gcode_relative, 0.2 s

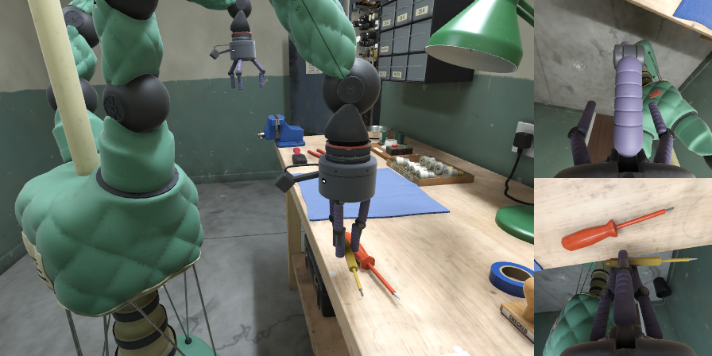R 147 -561 58, 0 0 -100, -38 -93 0, 20. L 495 -5 274, 0 0 -100, 0 -100 0, 102. Camera -242 -755 331, 69 63 -34, 66 -75 -5

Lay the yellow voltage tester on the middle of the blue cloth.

T1 G91 G1 X37.8 Y16.8 Z0.4 A0.0 B0.0 C0.0 S0.0
